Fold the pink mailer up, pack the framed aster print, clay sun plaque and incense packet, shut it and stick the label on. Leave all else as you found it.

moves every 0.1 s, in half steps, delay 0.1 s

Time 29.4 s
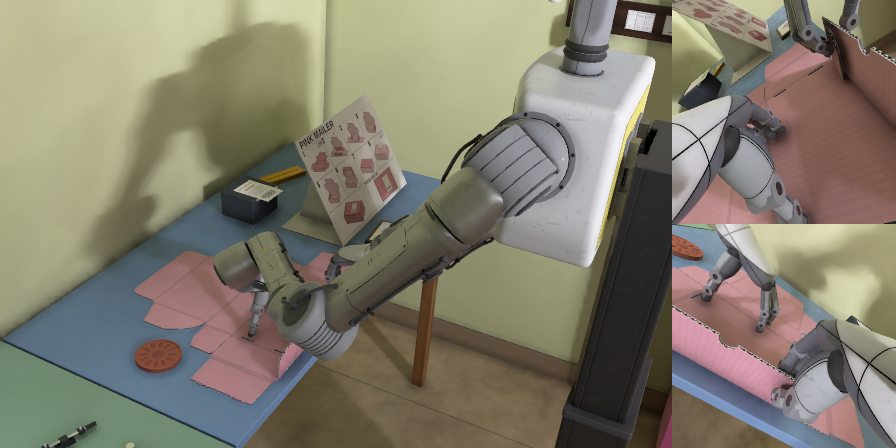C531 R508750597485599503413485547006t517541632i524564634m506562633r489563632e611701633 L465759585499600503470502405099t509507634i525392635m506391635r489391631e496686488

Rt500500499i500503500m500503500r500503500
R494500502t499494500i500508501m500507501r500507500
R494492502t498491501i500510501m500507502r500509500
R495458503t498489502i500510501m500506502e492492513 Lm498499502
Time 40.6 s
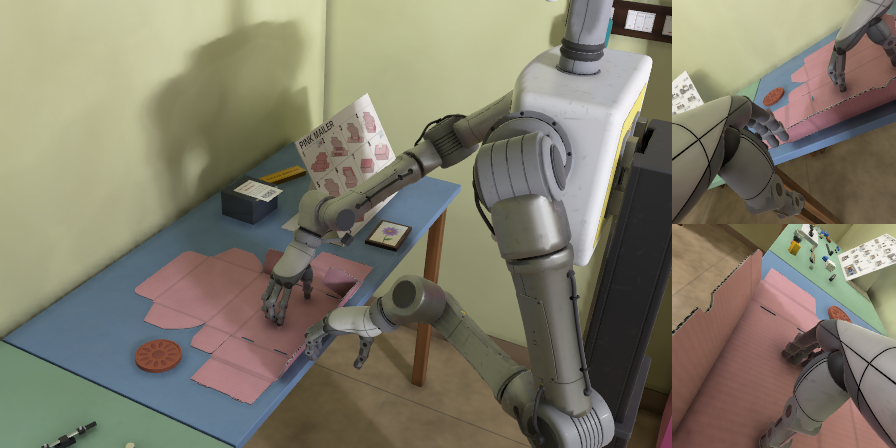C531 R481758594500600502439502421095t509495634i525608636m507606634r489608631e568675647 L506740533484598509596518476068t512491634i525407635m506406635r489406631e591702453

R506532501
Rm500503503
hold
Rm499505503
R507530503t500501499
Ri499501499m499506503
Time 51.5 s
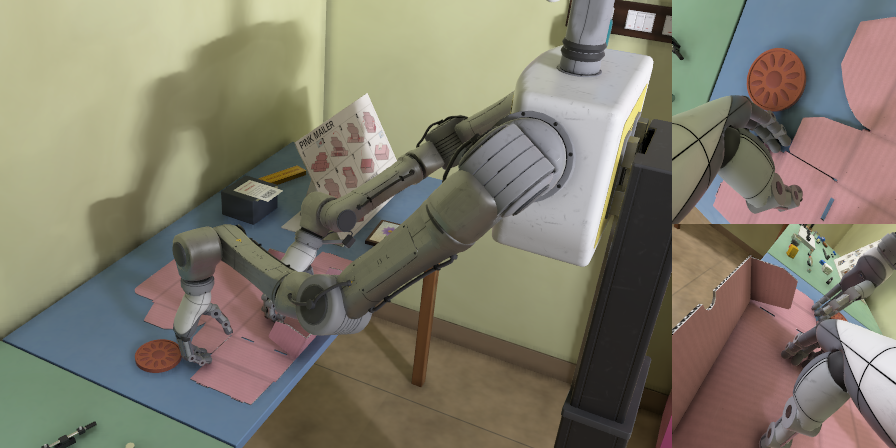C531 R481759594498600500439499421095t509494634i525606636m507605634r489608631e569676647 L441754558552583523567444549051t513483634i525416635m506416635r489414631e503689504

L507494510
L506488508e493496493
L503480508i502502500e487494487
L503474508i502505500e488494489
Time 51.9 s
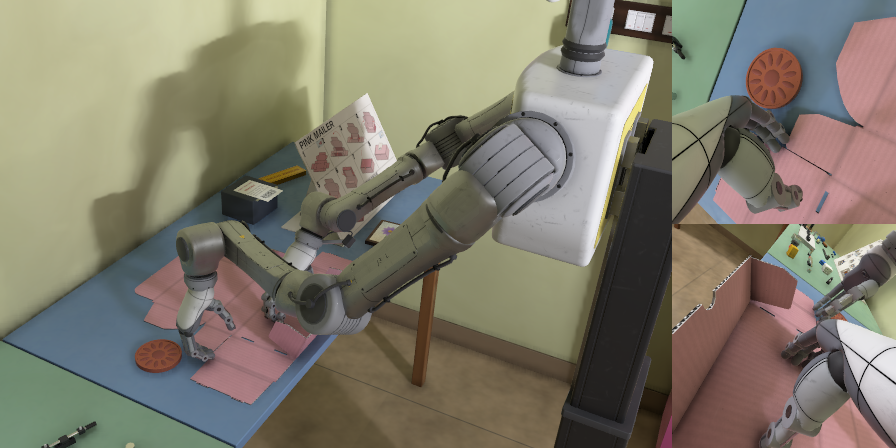C531 R481759594498600500439499421095t509494634i525606636m507605634r489608631e569676647 L442752559551583523567445550054t513483634i524410636m506415635r489414631e502689504

L505470511i502507499
L506470516i501508499
L508470519i501510499
L511472524i501511499
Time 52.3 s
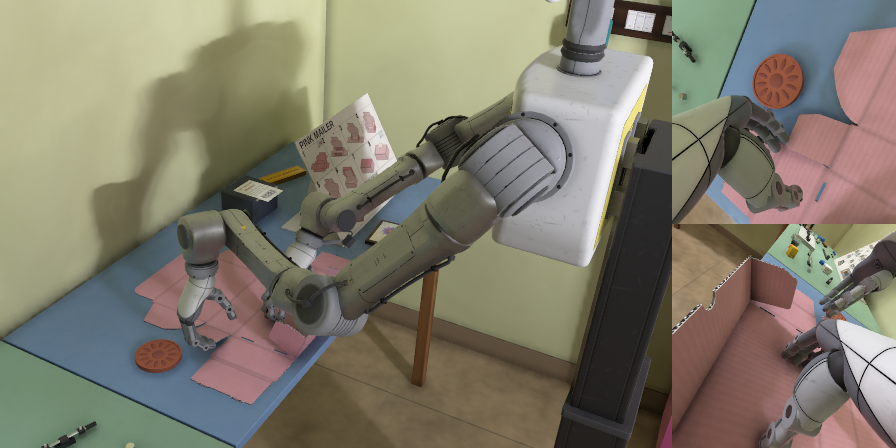C531 R481759594498600500439499421095t509494634i525606636m507605634r489608631e569676647 L443746560551583523567445550055t513483634i524409635m506415635r489414631e501688502

L513476527i502511500
L516478531i502512500e493492507
L518482534e487488502
L519490535t500499500i501505500m500501500r500502500e491492508
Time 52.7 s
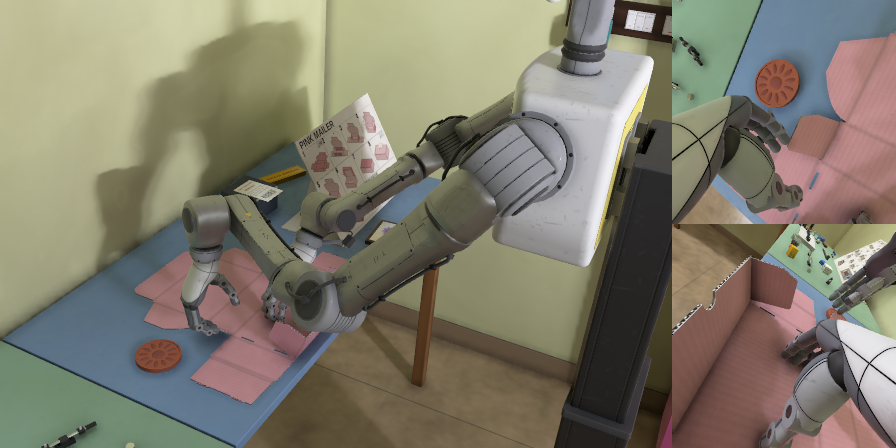C531 R481759594498600500439499421095t509494634i525606636m507605634r489608631e569676647 L445739564550584523567446551051t513483634i525416635m506415635r489414631e500687504

L517502537506508498500
L513512534510512501500i499497501
L508518533513516501500r500503500
L505522533512516504500t500492500i500496502m500502500r500505500
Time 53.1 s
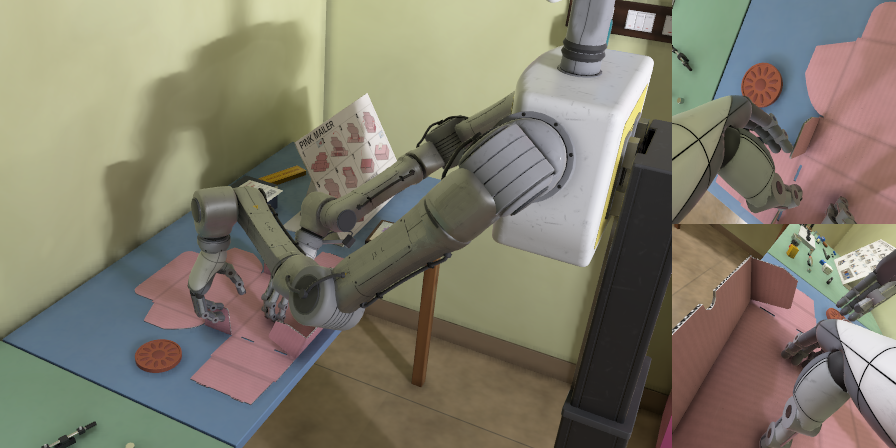C531 R481759594498600500439499421095t509495634i525606636m507605634r489608631e569676647 L447738572550584524571445544043t513483634i524430633m506416635r489416631e500687505

L505522526511516505500t502478496i500500501m500507499
L505522518506516506500t502473494i500502500m500509498r500505500
L506522516504514507500t503468489i500507499m500513497
L508520516504514507500t501482494i500504500m500509498r500506500
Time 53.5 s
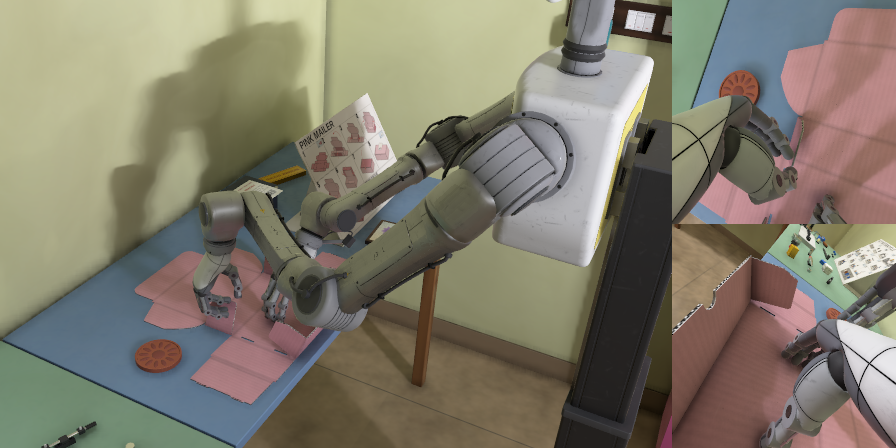C531 R481759594498600500439499421095t509495634i525606636m507605634r489608631e569676647 L448742578549584522578446531011t517459630i523440630m506424634r489422631e501687506

L510522515504516507500t499492498m500507500r500504500
L509524518504520509500t496520507i501488504m500497503
L512530521503524512500
L512534521503526515500i501489503
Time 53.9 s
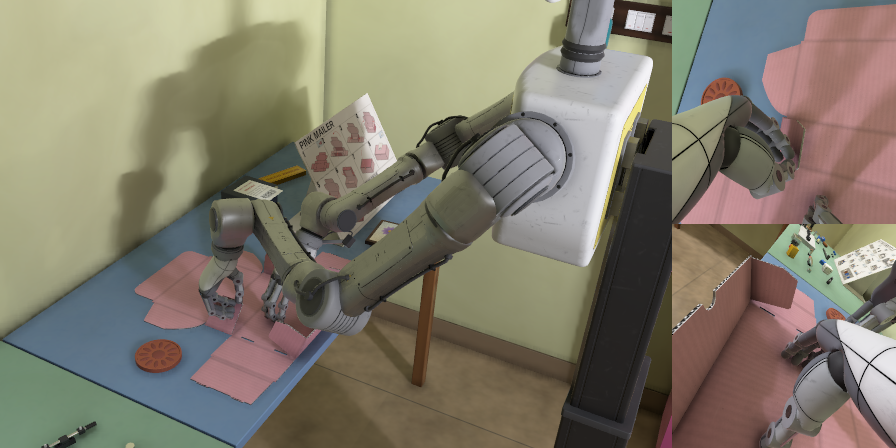C531 R481759594498600500439499421095t509495634i525606636m507605634r489608631e569676647 L450747581546587518585451519012t517460632i524435634m506430634r489427631e503689505

L509538518503522512500i501494501
L509538513503518508500i501495501
L506526508501510504500
hold
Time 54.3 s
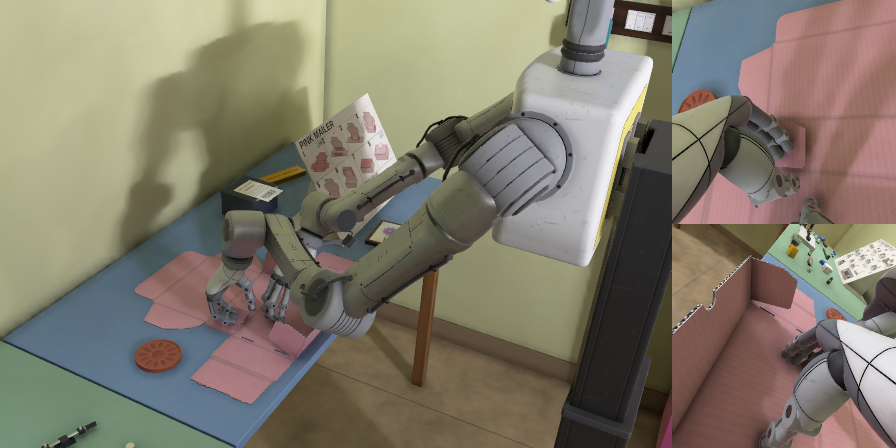C531 R481759594498600500439499421095t509495634i525606636m507605634r489608631e569676647 L452754585542590512591458504027t515471634i525427635m506427635r489427631e505690506

hold
L501468502i501497501
L500432500501502497500e482490488
L499422498500508500500e477484484
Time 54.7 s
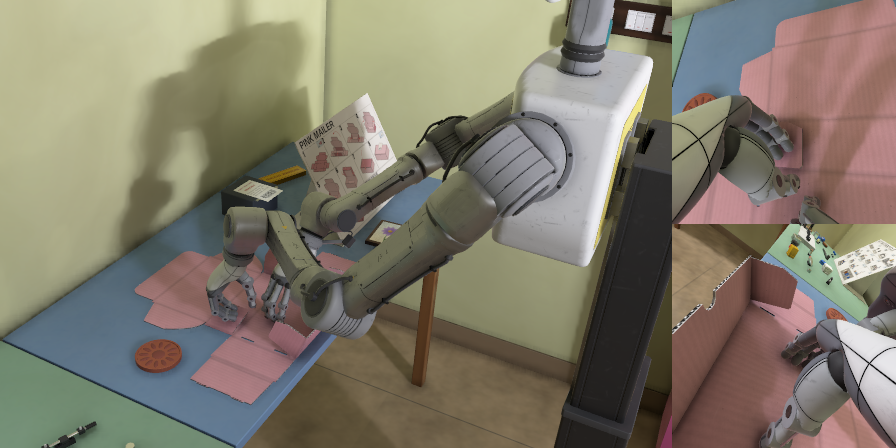C531 R481759594498600500439499421095t509494634i525606636m507605634r489608631e569676647 L452750585541590512591458504028t515471634i525425636m506427635r489427631e505690506

L495432496499516503500t500502500m500498500r500498500
L493452497501526504500t499504500i499498499m500496500r500496500
L492472496502532506500
L492484496502534506500
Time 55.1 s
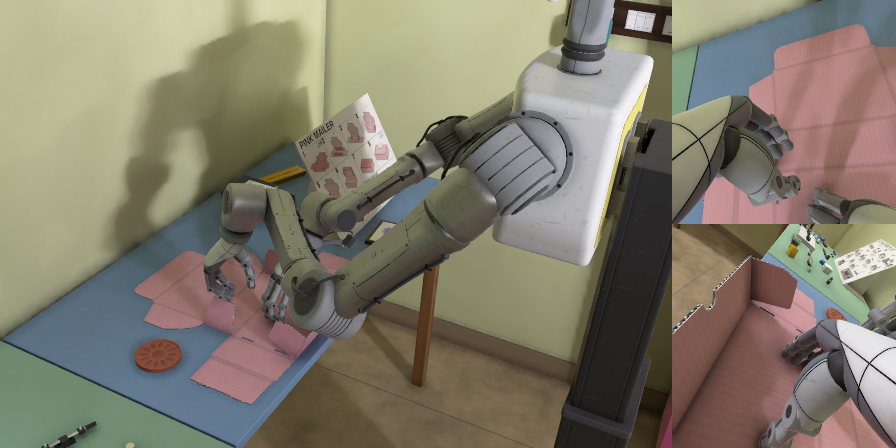C531 R481759594498600500439499421095t509494634i525606636m507605634r489608631e569676647 L452737584539592506592462490033t515474634i525424635m506424635r489424631e500688502

L492488496502536506500
L492490496503536508500
L492492496503534508500
L492494496503534508500
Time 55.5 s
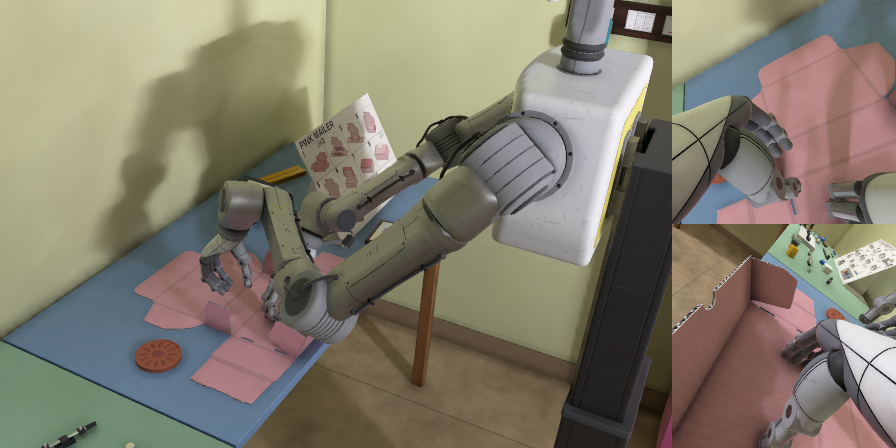C531 R481759594498600500439499421095t509494634i525606636m507605634r489608631e569676647 L450735583534594497588467465035t514475634i524423635m506423635r489423631e497685497

L492494496503534508500
L494496494503534508500
L494496494502536506500
L492496496502536506500
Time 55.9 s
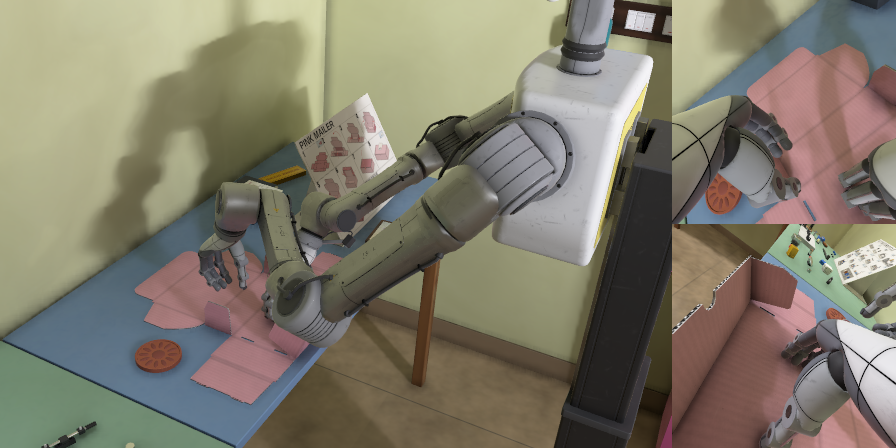C531 R481759594498600500439499421095t509494634i525606636m507605634r489608631e569676647 L449733582527596492579472445035t514475634i524423635m506423635r489423631e494683493

L492496496503534508500
L494496494503534505500
L493496493503536505500
L492498496503536505500
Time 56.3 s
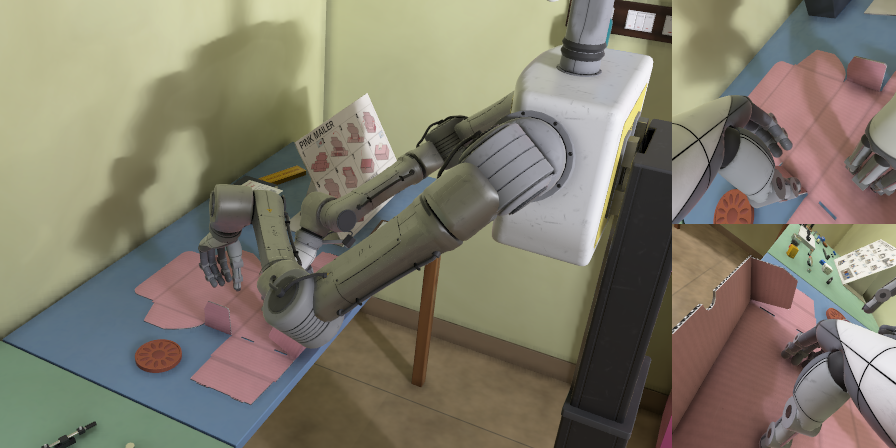C531 R481759594498600500439499421095t509494634i525606636m507605634r489608631e569676647 L447732581518597486560477423035t514475634i524423635m506423635r489423631e491681489

L492500496505534504500
L492500496504534502500
L492500496504536502500
L491500494504536502500
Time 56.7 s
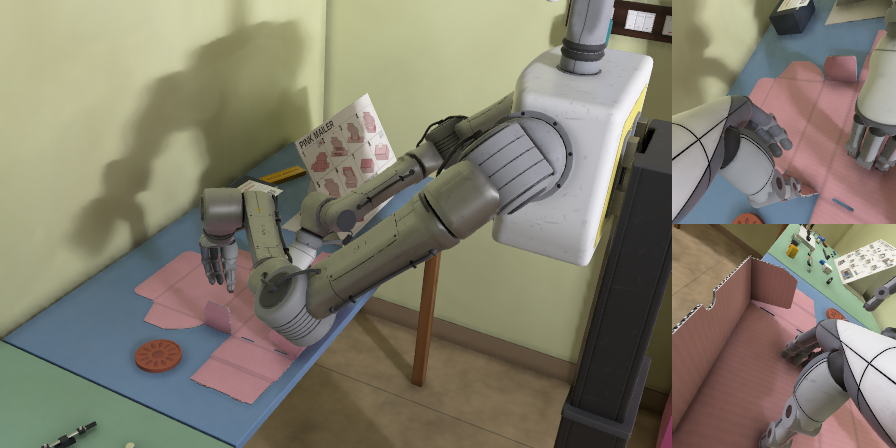C531 R481759594498600500439499421095t509494634i525606636m507605634r489608631e569676647 L446732580511598484538481409035t514475634i524423635m506423635r489423631e487677486

L491502494506536501500
L492502496504536499500
L492502496503534498500
L492504496505534497500
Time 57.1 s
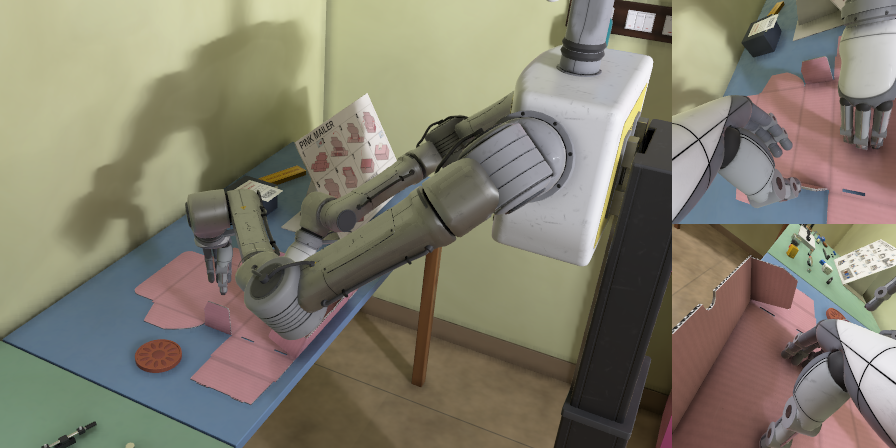C531 R481759594498600500439499421095t509494634i525606636m507605634r489608631e569676647 L444732579506599485515484402035t514475634i524423635m506423635r489423631e484673485

L489506495505536497500
L489508495504536495500
L491508497504536495500
L491506497504536495500
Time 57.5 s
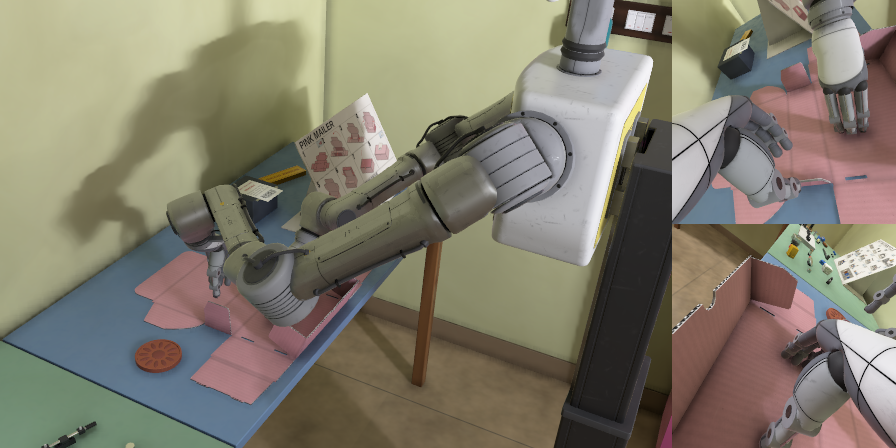C531 R481759594498600500439499421095t509494634i525606636m507605634r489608631e569676647 L442734578504599487488488402035t514475634i524423635m506423635r489423631e481669488

L491506497504534495500
L489506495504534495500
L491506497503534498500
L494504499502522499500
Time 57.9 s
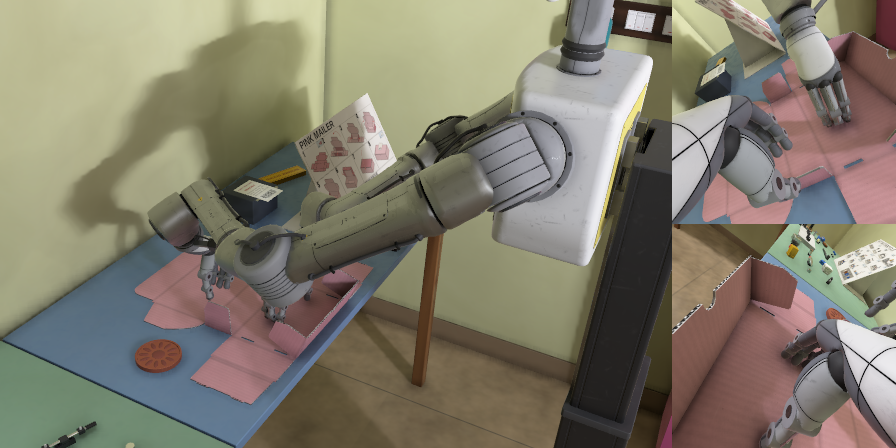C531 R481759594498600500439499421095t509494634i525606636m507605634r489608631e569676647 L440735577504599489459492409035t514475634i524423635m506423635r489423631e479665495

hold
L499500498
hold
hold
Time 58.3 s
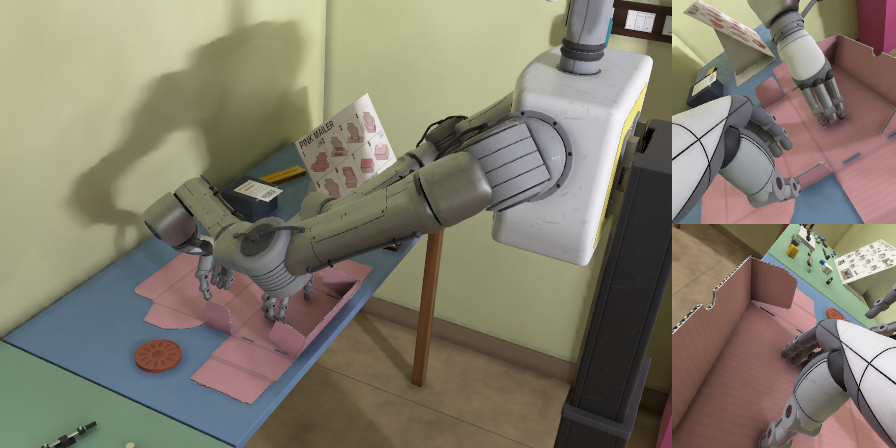C531 R481759594498600500439499421095t509494634i525606636m507605634r489608631e569676647 L440735577504599490453493412035t514475634i524423635m506423635r489423631e478663499

hold
L501522497t501496500i500502500m500504500r500504500
L503540498t501495500i500504500m500505500r500505500
L503544498t501495500m500505500r500505500
L502538499i500504500
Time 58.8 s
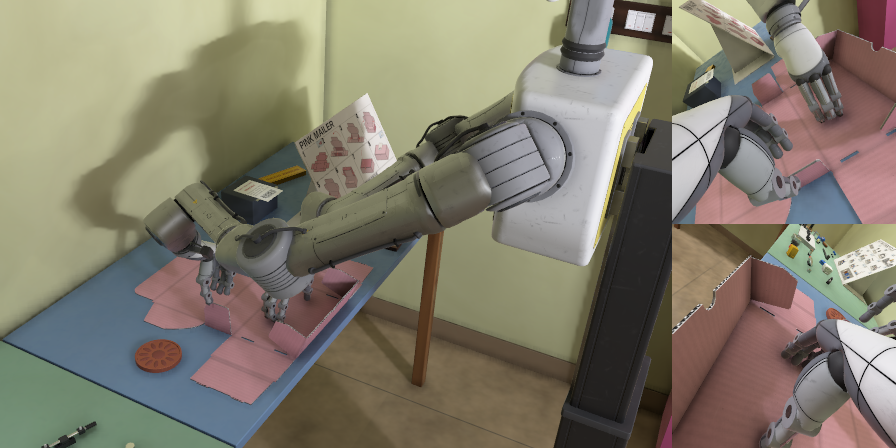C531 R481759594498600500439499421095t509494634i525606636m507605634r489608631e569676647 L440740577504599489453493412030t515472634i524425635m506427635r489426632e479665500

L501534497i501500500m500501500
L502530499t500492498i500504499m500502499
L502518499t500499500i500502500m500501500
L499506498500500500500t500496499i500502500m500502500
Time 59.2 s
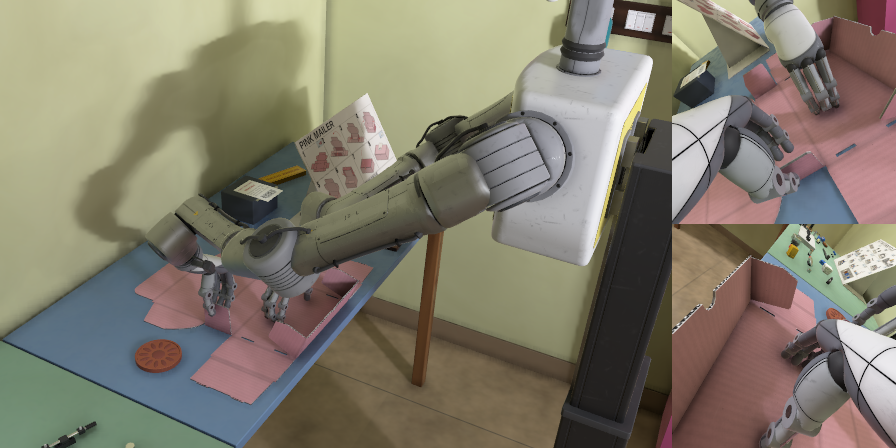C531 R481759594498600500439499421095t509494634i525606636m507605634r489608631e569676647 L441747577504599489453493412023t516468634i525428635m506429635r489429631e482667504

Lt500491498i499505499m500503499
Lt500502501i500500501m500501500r500502500
Lt500501502i500502501m500503501r500505500
Lt500501502i501502501m500503501r500505500
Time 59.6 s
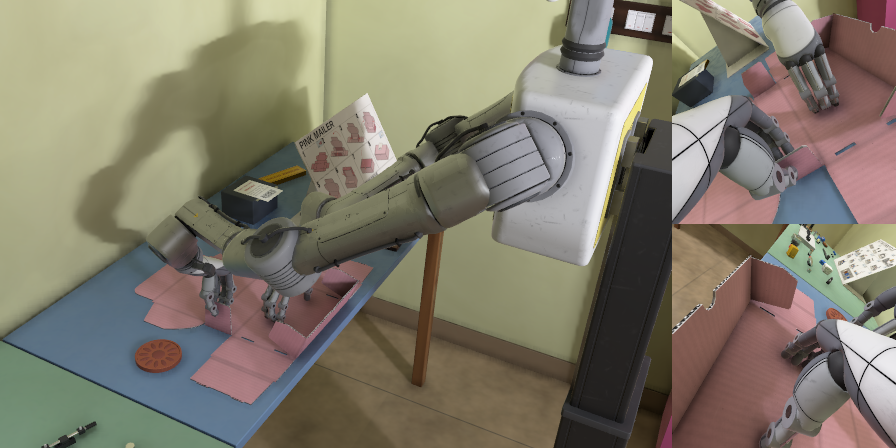C531 R481759594498600500439499421095t509494634i525606636m507605634r489608631e569676647 L441748577504599490453493412013t517462633i524432635m506432634r489429631e482667505

Lt501497500i500506500m500505500r500505500
Lt501494500i500506500m500506500r500505500
Lt501495500i500506500m500505500r500505500
Lt501495500i500506500m500505500r500506500
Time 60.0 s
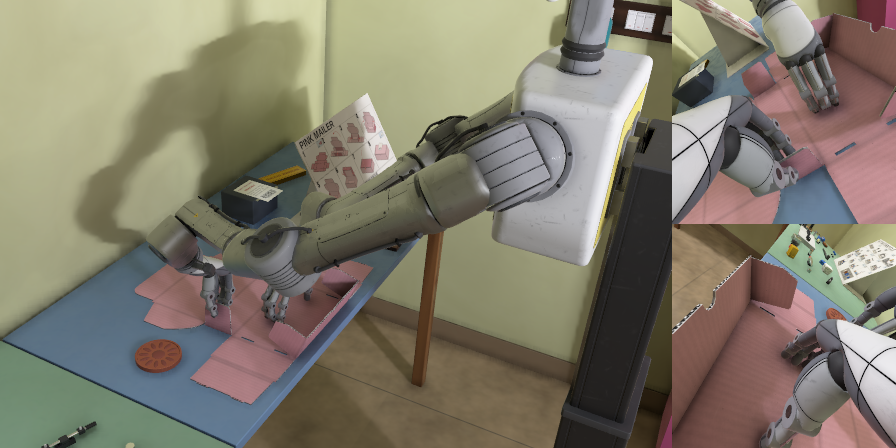C531 R481759594498600500439499421095t509494634i525606636m507605634r489608631e569676647 L441748577504599489453493412009t516462634i525437636m506437635r489436632e482667505

Lt501495500i500506500m500506500r500506500
Lt501495500i500505500r500505500
Lt501492497i499505498m500501499r500506500
L501500497501500502500t502484493i498508496m500502497
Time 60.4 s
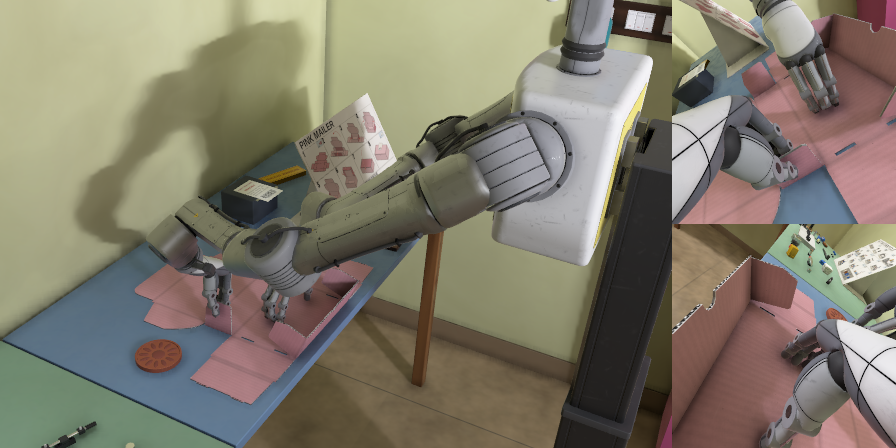C531 R481759594498600500439499421095t509494634i525606636m507605634r489608631e569676647 L441748577504599489453493412000t517459635i525442636m506442636r489442632e482667505

L512496492504500507500t503477489i497510494m500504496r500504498e496510455
L523488487506500513500t502478490i498510495r500505497
L531486482508500516500t502478491i498511495m500505498
L534488479511500517500t502478492r500504498
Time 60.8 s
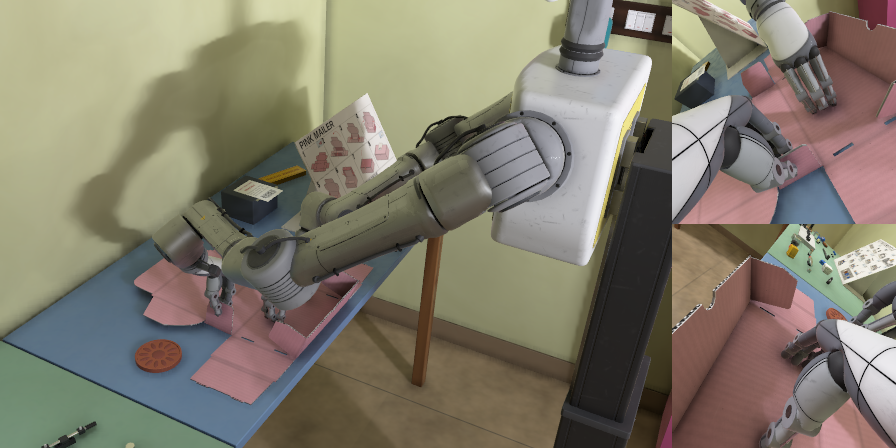C531 R481759594498600500439499421095t509494634i525606636m507605634r489608631e569676647 L442747576500600491453492412000t517457634i524443635m506443634r489444632e481669495

L537492480510500515500t502478492i498511496r500503499
L539498479510498515500t502477491
L539502479510498515500t502477491m500503499r500502499
L539508479510500515500t502477491r500503499
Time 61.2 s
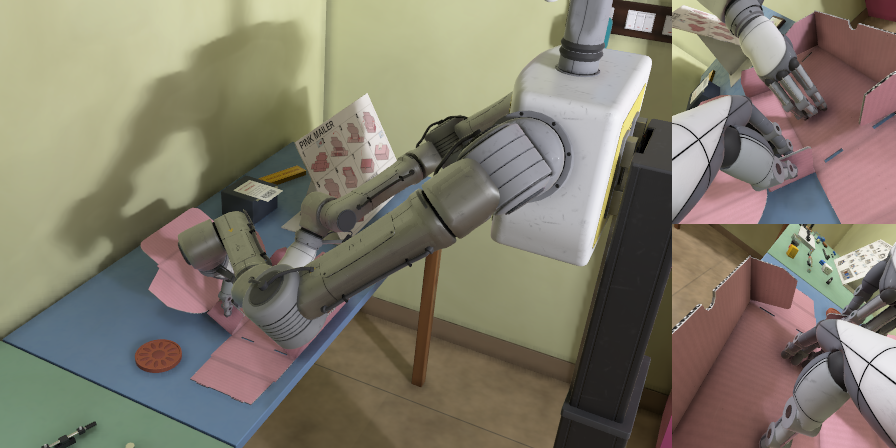C531 R481759594498600500439499421095t509494634i525606636m507605634r489608631e569676647 L449745573485599500454492411000t517458635i524444635m507444634r489444631e485674479

L537512480507500514500t502477491
L535516481507500514500t502478491
L535522481510500515500t502478491
L534526482510500515500t502478491
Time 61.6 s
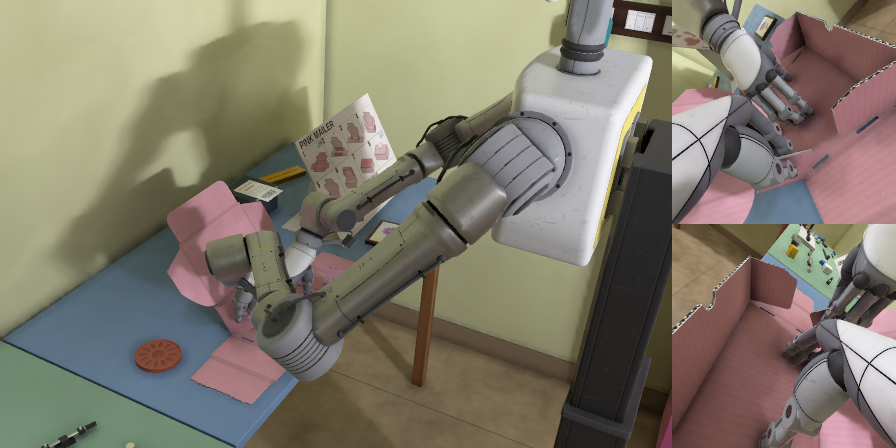C531 R481759594498600500439499421095t509494634i525606636m507605634r489608631e569676647 L455746569472596506455493411000t517457635i524443635m507443634r488444631e491679468

L529530483508500516500t502478491
L526530485507500514500t502478491
L518522491t502478491
L508512494501498502500t502478491
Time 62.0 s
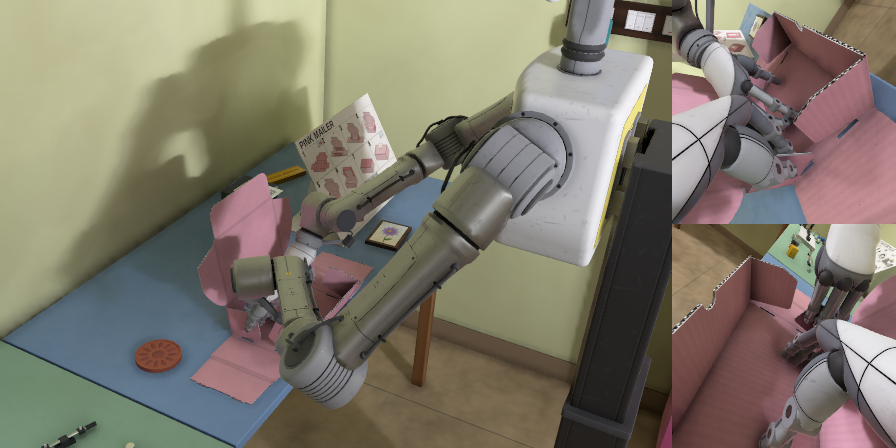C531 R481759594498600500439499420095t509494634i525606636m507605634r489608631e569676647 L460751566460591513456494411000t517457634i524443636m507443634r488444631e500685460

Lt502478491
L503506498499500498500t502478491
Lt502478490
Lt502478490
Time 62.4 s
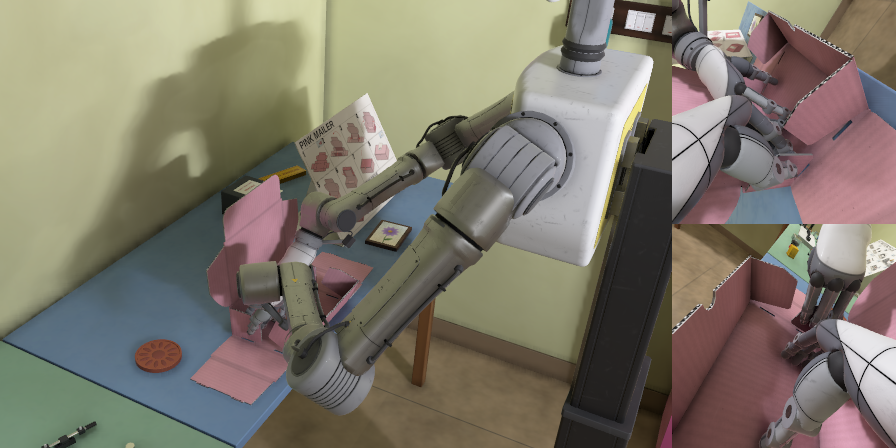C531 R481759594498600500439499420095t509494634i525606636m507605634r489608631e569676647 L461752566459590514456494410000t517457634i524443636m507443634r488444631e502687460

L502506496498500497500t501480492i498510496m499503499
L502510496495500489500t501483494i499508497m499502500
L501518497491500482500t500485495i499507497m500501500
L499522498488498479500t500487495i499506497r500502499
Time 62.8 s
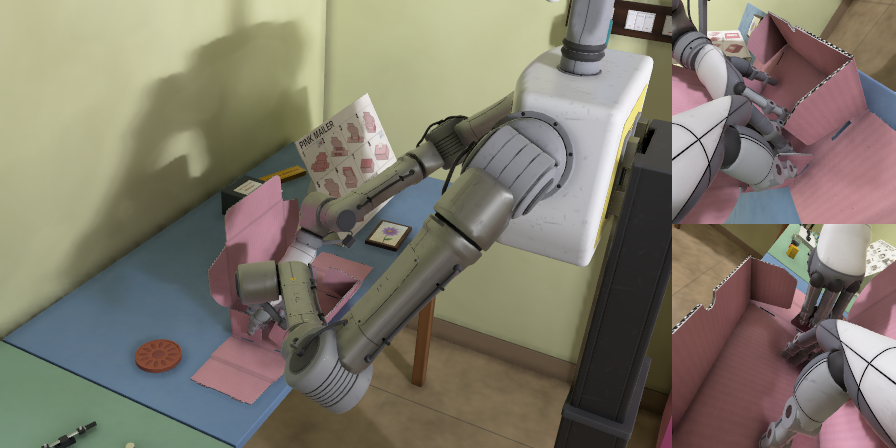C531 R481759594498600500439499420095t509494634i525606636m507605634r489608631e569676647 L461752566461591513456494411000t517457634i524443636m506443635r488444631e500686460

L496522501487498477500t500488496i499506498m500501500
L496528501486500476500t500489496i499505498
L496530501485500474500t500489497
L496526501487500473500t500490497r500501499
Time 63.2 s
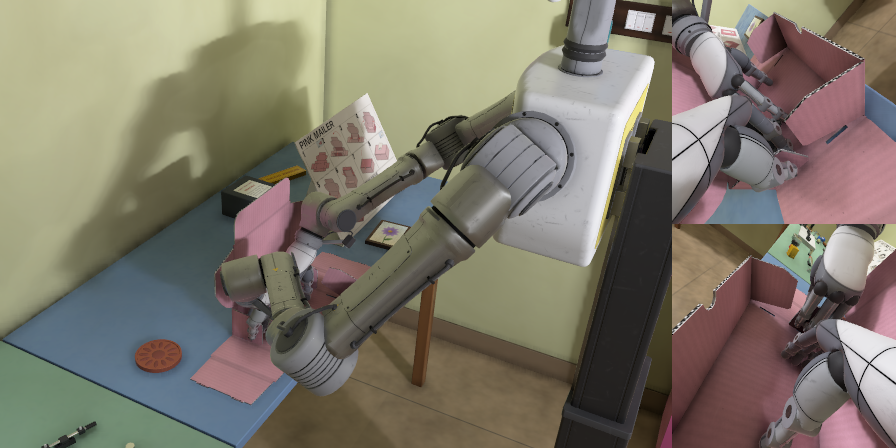C531 R481759594498600500439499420095t509494634i525606636m507605634r489608631e569676647 L461755566475597505455493411000t517458634i525443636m506443635r488444631e494682466

L496522501488500474500t500490497i499504499
L497516499492500484500t500490497m500500499
Lt500490497r501500500
Lt500489496i500502499
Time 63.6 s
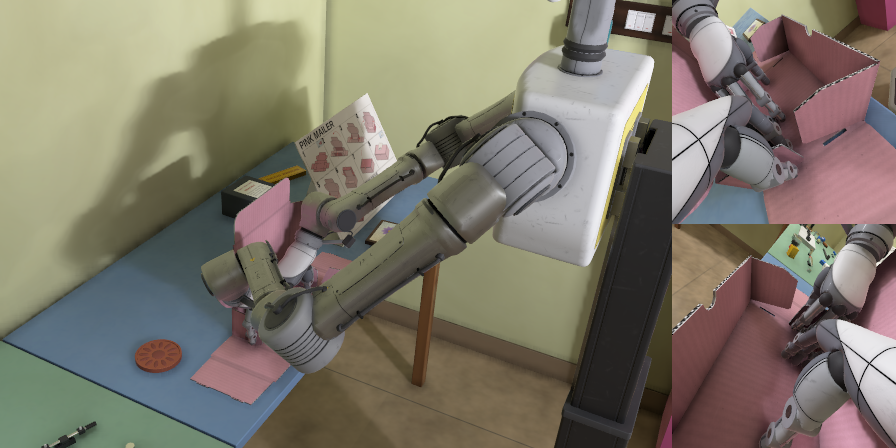C531 R481759594498600500439499420095t509494634i525606636m507605634r489608631e569676647 L461758566491600497454493412000t517458635i524444635m506443635r488445631e490679474

Lt499490496i500503499m500502499
R506528501 Lt500487495
R506520501 Lt501481493i499507498m500504499
R506512501 Lt501478492i499508497
R506502501 Lt501478492
